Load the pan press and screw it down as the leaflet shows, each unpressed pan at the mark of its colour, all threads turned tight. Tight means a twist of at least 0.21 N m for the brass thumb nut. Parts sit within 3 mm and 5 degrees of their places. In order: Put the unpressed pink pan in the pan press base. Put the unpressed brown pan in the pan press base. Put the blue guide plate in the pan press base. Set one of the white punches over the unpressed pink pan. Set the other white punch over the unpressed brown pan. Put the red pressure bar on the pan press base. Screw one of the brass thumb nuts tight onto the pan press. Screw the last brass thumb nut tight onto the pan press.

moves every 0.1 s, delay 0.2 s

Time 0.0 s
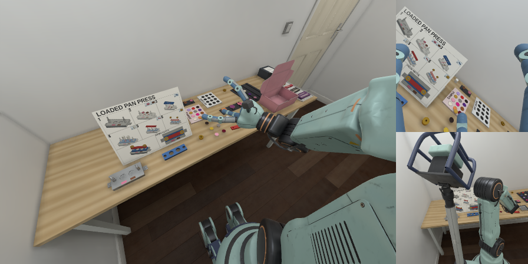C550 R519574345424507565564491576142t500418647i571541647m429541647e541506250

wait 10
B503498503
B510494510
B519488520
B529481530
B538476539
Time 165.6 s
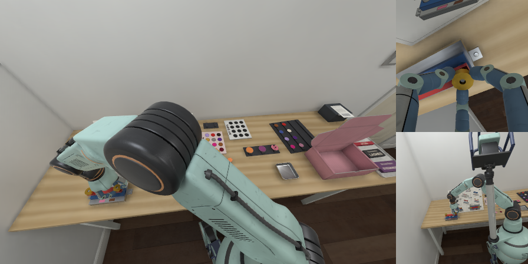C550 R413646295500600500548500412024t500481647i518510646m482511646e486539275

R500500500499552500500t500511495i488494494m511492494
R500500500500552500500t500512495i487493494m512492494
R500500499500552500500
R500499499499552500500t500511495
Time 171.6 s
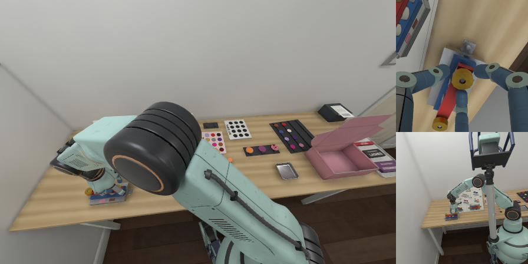C550 R413646295500600500527500404038t500473647i523513646m476513647e485539275

R500500500501447500500
R500500500501451500500
R500500500500469500500
hold
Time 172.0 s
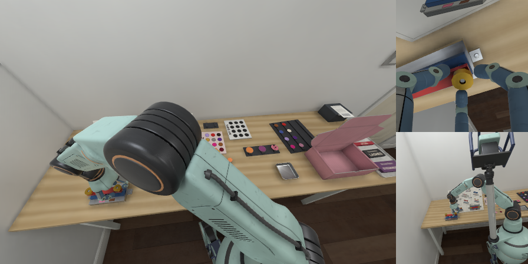C550 R413646295500600500581500442038t500473647i523513646m476513647e485539275

hold
R500500500500500500500
hold
Rt500505500i496497501m505498500
R501500500500501500500i492495501
R501500500500502500500t500505500i496498500
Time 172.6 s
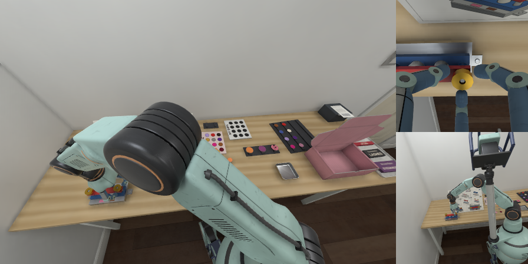C550 R413646295500600500591500458038t500473647i523513646m476513647e485539275

R500500500500503500500t500505500i495497500m504498500
R500500500500503500500t500505500i499499499m504497500
R500500499500503500500t500501499i497498498m502499499
R500501499500504500500t500504497i493496496m505497497
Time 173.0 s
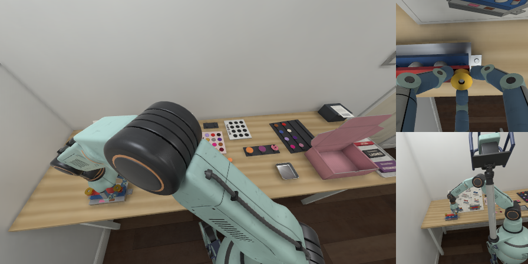C550 R413646295500600500589500455026t500480647i518510647m481511647e486539275

R500501500500506500500t500507496i488494494m509495495
R500500500500510500500i488495495
R500499500500521500500
R500499500500534500500m507494497
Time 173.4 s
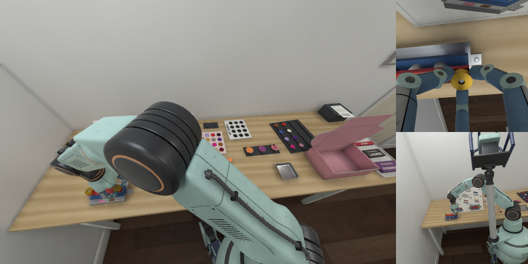C550 R413646295500600500586500448024t500480646i518509646m483511646e485539275

R499500500500544500500
R499500500500549500500
R500499500499551500500t500508497i488494495m509493495
R500500500499552500500t500509497i487493494m511493495
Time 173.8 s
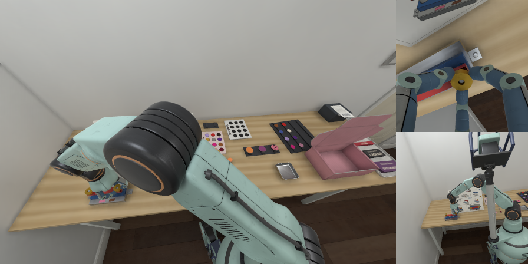C550 R413646295500600500538500408024t500480646i517510646m483511646e485539275

R500500500500551500500t500510496i486493493m512492494
R499500500500552500500
R499500500500552500500
R500500500500552500500m511492494
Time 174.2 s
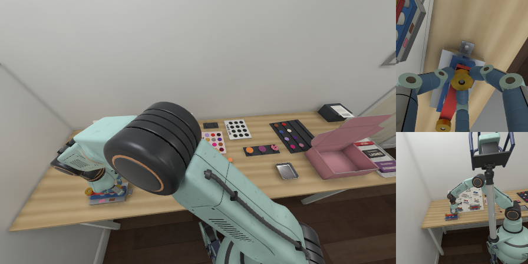C550 R413646295500600500472500404023t500481646i517510646m483511646e485539275

R500500500500552500500
R500500501499552500500
R500500501499552501500
R500500500500551500500
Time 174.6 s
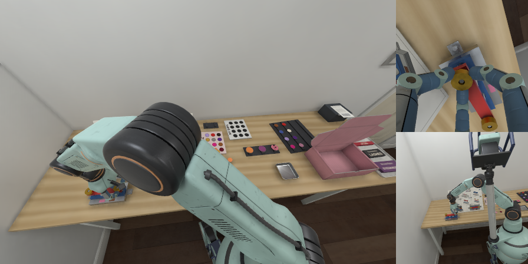C550 R413646295500600500408500461023t500481646i517509646m483511646e485539275

R500500500500552500500
R500500501500552500500
R501500501500552500500
R500500500500552500500
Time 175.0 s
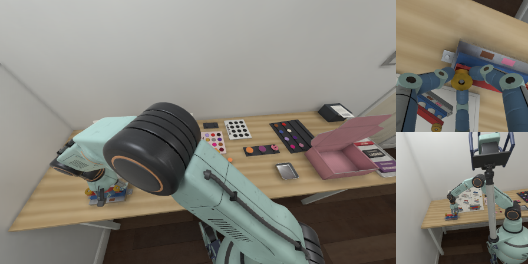C550 R413647295500600500404500527023t500481646i517509646m483511646e485539275

R500500500500552500500
R501500500499552501500
R501500500499551501500i485493493m510491494
R501500500500552500500
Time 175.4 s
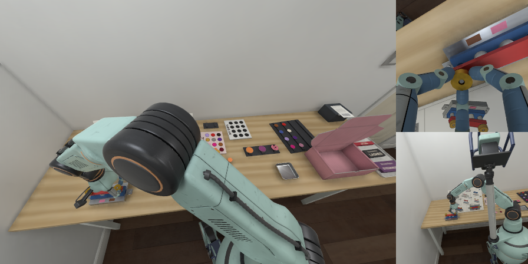C550 R413647295500600500451500587023t500481646i517509646m483511646e485539275

R500500500500553500500
R500500500500552500500
R501500500500552500500
R501500500500551500500
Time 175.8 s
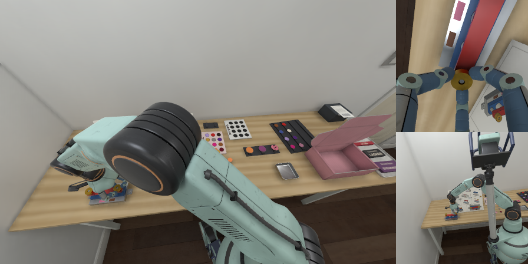C550 R413647295500600500536500593023t500480646i517510646m483510646e485539275

R501500499499552500500
R500500499499551500500
R500500499500553500500
R500500499500549500500
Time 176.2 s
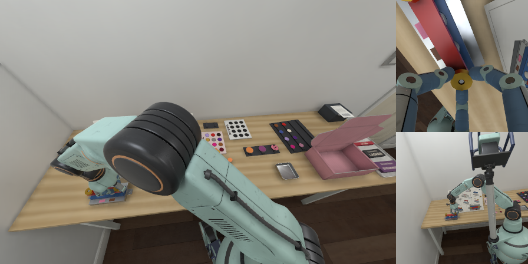C550 R413647295500600500591500542023t500480646i517510646m483510646e485539275

R500500499500531500500
hold
hold
hold
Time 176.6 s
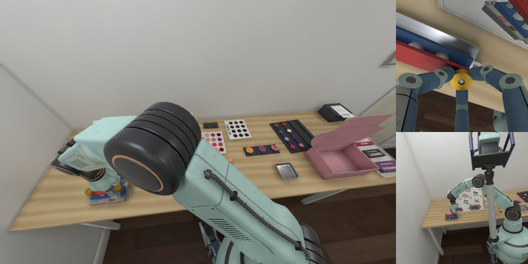C550 R413647295500600500600500496023t500480646i517510646m483510646e485539275

R500500500500497500500t500505498i493496497m505496497
R500500499500495500500t500501500i499500500m501500500
R500500499500493500500t500498500i502501500m498501500
R500500499500491500500t500496500i504502500m497502500
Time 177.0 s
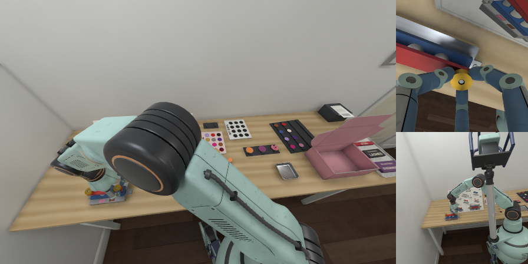C550 R413647295500600500600500499024t500480646i518510647m482510646e485539275

R500500500500482500500t500494500i505503500m495503500
R500500500500470500500t500494500i505503500
R500500500500459500500t500497500i503502500
R500500500500453500500
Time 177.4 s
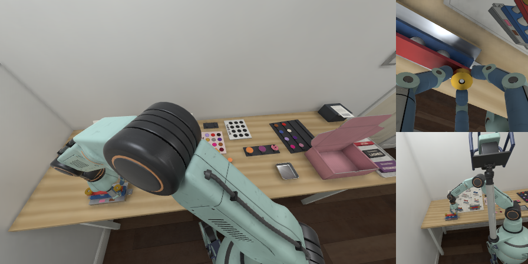C550 R413647295500600500598500520033t500475646i522512647m479512646e485539275

R500500500500450500500
R500500500500448500500
R500500500501449500500
R500500501501448500500
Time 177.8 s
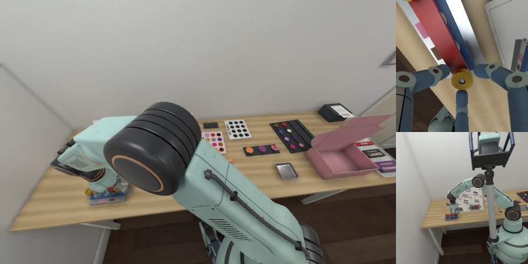C550 R413647295500600500554500584038t500473646i524514647m477513646e485539275

R500500500500449500500
R500500500500450500500
R500500500500449500500
R500500500500448500500
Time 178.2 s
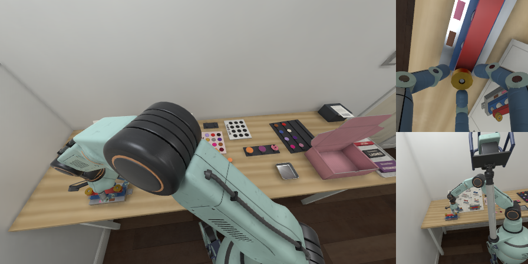C550 R413647295500600500480500598038t500473646i524514647m477513646e485539275

R500500500500448500500
R500500500501449500500
R500500500501448500500
R500500500500448499500
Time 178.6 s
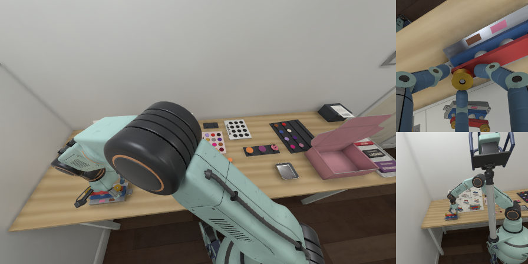C550 R413647295500600500417500556038t500473646i524514647m477513646e486539275

R500500500500449499500
R500500500500448500500
R500500500500448500500
R500500500501449500500
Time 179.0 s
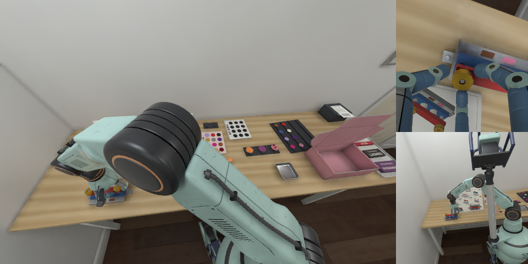C550 R413647295500600500402500482038t500473646i524514647m477513646e485539275

R500500500501449500500
R500500500500453500500
R500500500500471500500
R500500500500489500500
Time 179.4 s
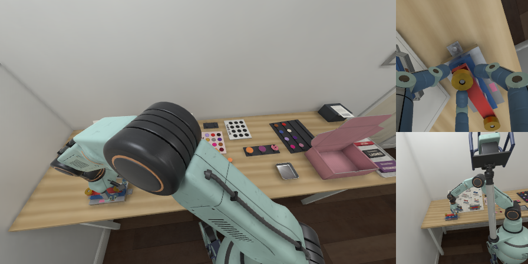C550 R413647295500600500440500420038t500473646i524514647m477513646e485539276

hold
hold
R500500500500501500500t500505500i496497500m504498500
R500500500500502500500m508495500
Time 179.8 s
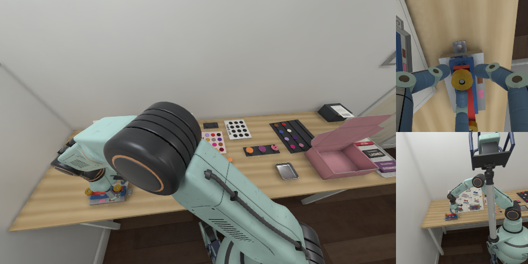C550 R413647295500600500448500415038t500473646i524514647m477513646e485539275

R499500500500503500500i495497500m504498500
R500500500500503500500t500505500i495498500m504498500
R500500500500503500500t500505500i495498500m499500500
R500500500500504500500t500501499i498499499m502499499
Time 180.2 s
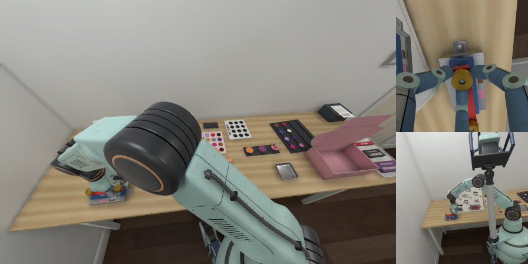C550 R413647295500600500445500417027t500478647i519511647m482511646e485539275

R500500500500506500500t500504497i493496496m508495496
R500500500500510500500t500508496i488493494m513492494
R500500500500521500500t500507497i491495495m510494495
R500500500500533500500t500506498m509494496
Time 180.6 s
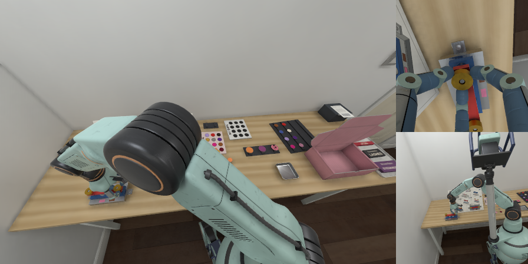C550 R413647295500600500439500421025t500479646i518510646m483510646e485539275

R500500500500541500500i490497496
R500499500500546500500m508494496
R500499500500548500500m509494496
R500500500499548500500t500507497i488496495m510493495
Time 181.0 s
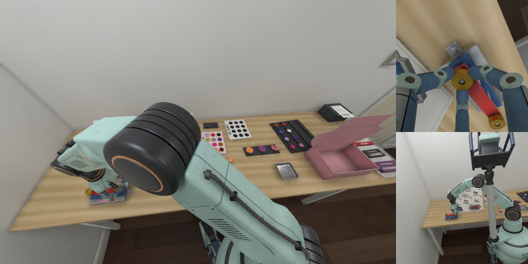C550 R413647295500600500405500469024t500480646i518509646m483510646e485539275

R500500500499548501500t500508496i487495494m512492494
R500500501500547500500t500509496i486495493
R500500501500547500500
R500499500500547500500
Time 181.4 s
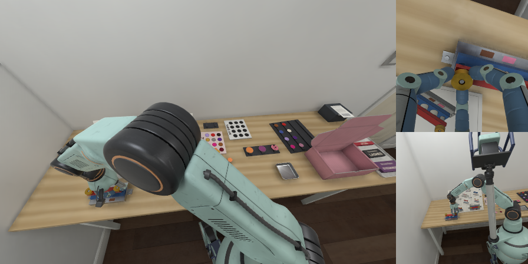C550 R413647295500600500408500539023t500480645i518509646m483510646e485539275

R500499500500548500500i486496494m512492494
R500500500500545500500
R500500500500527501500
hold
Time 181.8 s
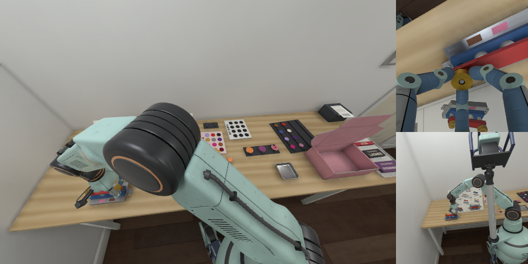C550 R413647295500600500454500589023t500480646i517509646m483510646e485539275

Rt500505498i490499496m508494496
R500499501500500500500
R500499501500504500500
R500500500499523500500
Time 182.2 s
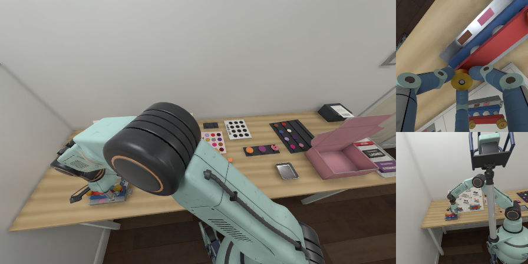C550 R413647295500600500462500592024t500480646i517510646m483510646e485539275

R501500500499540500500t500507497i489498495m510494495
R501500500500531500500t500506498i490498496m509494496
R500499500500512500500
Ri488498495m510493495
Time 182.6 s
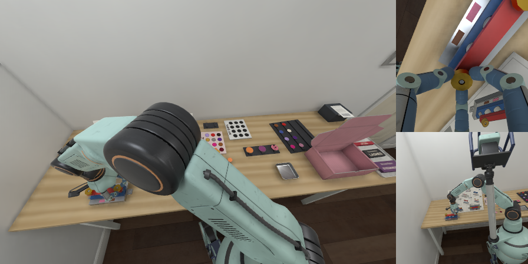C550 R413647295500600500498500600024t500480646i517509646m483510646e485539275

Rt500508497i487497495m511492494
Rt500512494i482494491m516489490
R500500500500501500500t500522488i470487481m528482480
R501500500500506500500t500530481i462482469m537477468
R501499500500522500500i462482468
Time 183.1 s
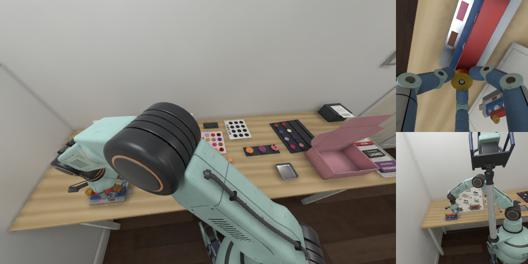C550 R413647295500600500503500600023t500481646i517509646m483510646e485539276

R501499500500535500500m536477468
R500499500500527500500i461484469
R500499500500511500500
Ri460486469m534475468
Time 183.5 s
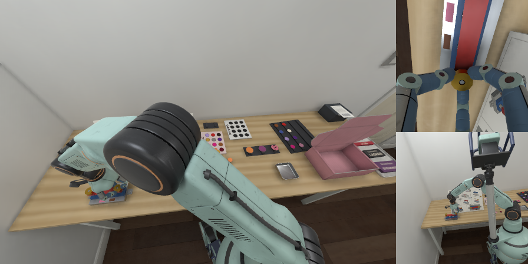C550 R413647295500600500536500593021t500482645i518507645m485511645e485539276

hold
hold
hold
R500498501i459487468m534474468
hold
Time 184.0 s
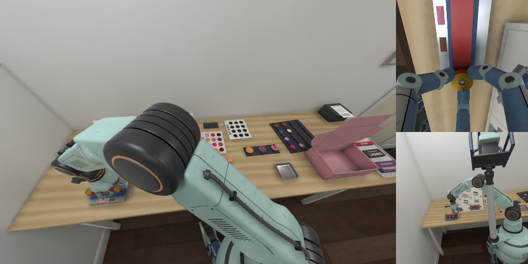C550 R413647295500600500540500592021t500482645i518507645m485511645e485539275

hold
R501498500500519500500
R501498500500534500500
R501498500500525500500
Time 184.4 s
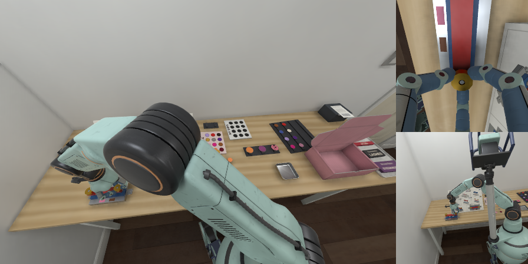C550 R413647295500600500549500587021t500482645i517507645m485511645e485539276

R501498500500511500500i459488468m534473467
hold
Ri458490468m533471466
R501498500500502500500
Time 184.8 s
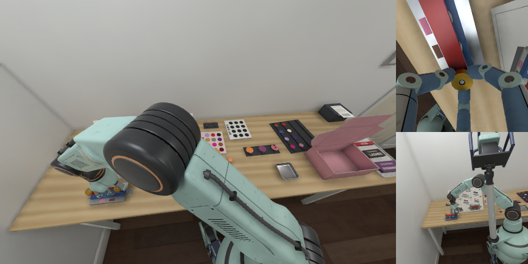C550 R413647295500600500568500574021t500482645i518506645m486512645e485539275

R501498500500510500500
R501498500500517500500i457491469
R501498500500514500500
Rt501528483i457492469m533470466
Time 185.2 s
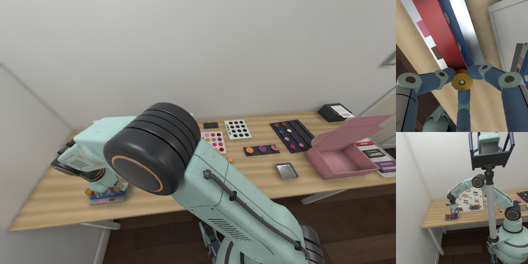C550 R413647295500600500576500565021t500482645i518506645m486512645e485539275

hold
R501498500t501527483i457493469m532469467
Rt501521488i464492476m529476475
Rt500508497i488497495m510490495
Rt500499500i501500500m499500500
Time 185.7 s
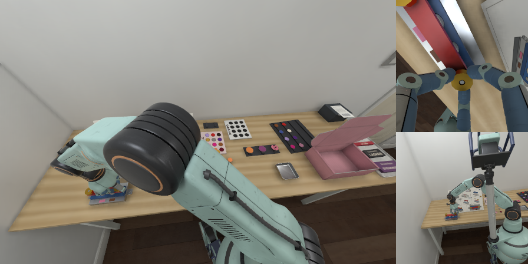C550 R413647295500600500579500561021t500482645i518506645m486512645e485539275

Rt500497500i502502500m497501500
Rt500497500i502503500m496502500
hold
R500500500
Ri502501500
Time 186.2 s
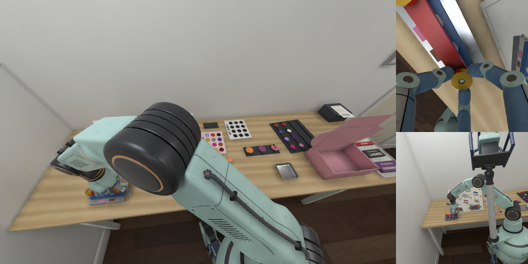C550 R413646295500600500580500561029t500478645i521508646m482515646e485539275

Rt500498500i502503500m497499500
Rt500497501i501504501
Rt500497501m497499501
Ri500503501m498499501
hold
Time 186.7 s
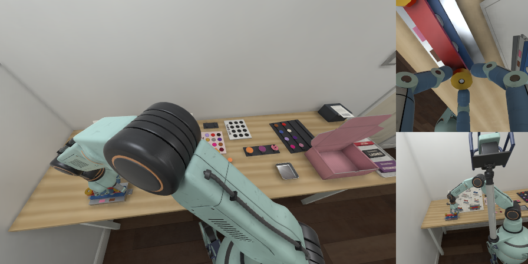C550 R413646295500600500580500561033t500476646i523511646m479514646e485539275

Rt500499500i500501500m499500500
Rm499500500
hold
R500501500
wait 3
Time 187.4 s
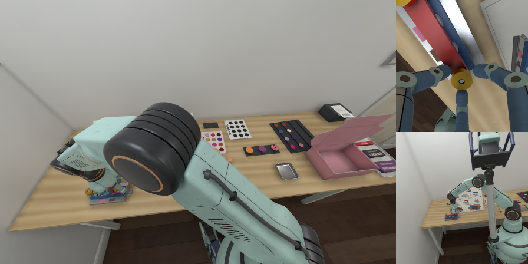C550 R413647295500600500580500561036t500474646i523513647m477513647e485539276

R500493500t500493500i506504500m494503500
R500485500500500501500
R501480500501500503500i505503500
R501478499502500506500
R501472499504500510500
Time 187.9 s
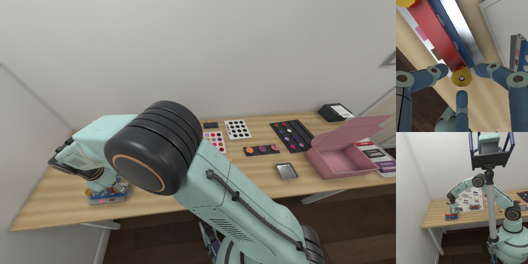C550 R413643295499600500580501561047t500468646i527516647m473516647e488536275

R501467500505500513500
R502465500505500514500
R502466500505500515500
R502473499504500512500
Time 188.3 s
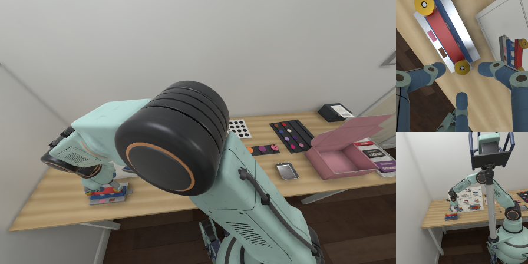C550 R413630295483598506579510561050t500467646i528516647m471516647e500525272

R501481499503500508500
R500491500
hold
hold
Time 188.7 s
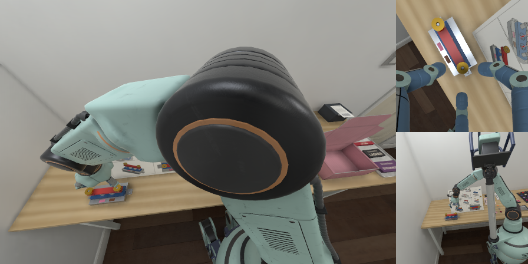C550 R413619295468594512576518562050t500467646i528516647m471516647e508519269

hold
hold
hold
hold
